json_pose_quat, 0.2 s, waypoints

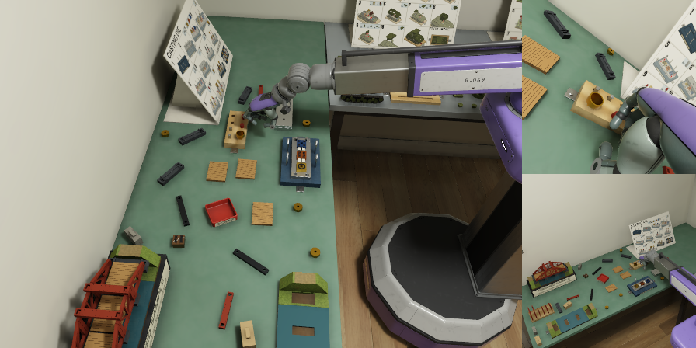R 788 -100 57, -2 0 -100, 97 -23 -2, 7, tips 18 29 104, 18 66 105, 7 36 86, -9 32 78, -18 32 70. Base. Camera 746 916 975, 2 -66 -75, -100 -6 2
{"arm": {"position": [0.788, -0.100, 0.057], "rotation": [0.006, -0.785, -0.619, 0.009], "gripper": 0.007, "thumb": [0.018, 0.029, 0.104], "index": [0.018, 0.066, 0.105], "middle": [0.007, 0.036, 0.086], "ring": [-0.009, 0.032, 0.078], "little": [-0.018, 0.032, 0.070]}, "base": [0.000, 0.000, 0.000]}

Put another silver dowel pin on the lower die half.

{"arm": {"position": [0.878, -0.113, 0.045], "rotation": [0.001, -0.748, -0.663, 0.003], "ring": [-0.009, 0.032, 0.077]}, "base": [0.001, 0.000, 0.000]}
